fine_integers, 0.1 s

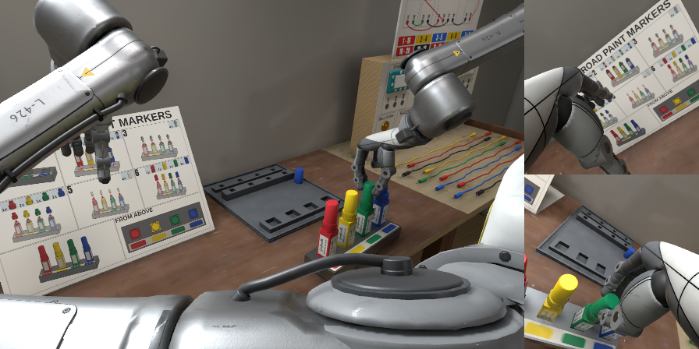R 474 -264 151, 2 2 -100, 100 -8 2, 17, tips 16 32 134, 26 65 135, 6 66 135, -11 47 60. L 635 227 274, 0 0 -100, -100 0 0, 104, tips 9 10 133, 25 -112 135, 7 -113 135, -11 -113 131. Base. Camera 41 371 530, 70 -56 -44, -61 -79 3
47359,-26413,15104,23103,21250,451,1670,1560,3239,13382,2575,6485,13521,625,6573,13464,-1075,4709,6009,63498,22738,27430,22207,-22206,-31,10370,877,991,13309,2492,-11246,13485,651,-11257,13531,-1139,-11329,13127,0,0,0

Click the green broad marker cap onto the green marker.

47323,-26419,15100,23062,21303,438,1731,1576,3240,13384,2582,6544,13512,623,6640,13447,-1074,4716,6011,63469,22737,27435,22211,-22210,-16,10370,877,991,13309,2492,-11246,13485,651,-11257,13531,-1139,-11329,13127,4,6,-1
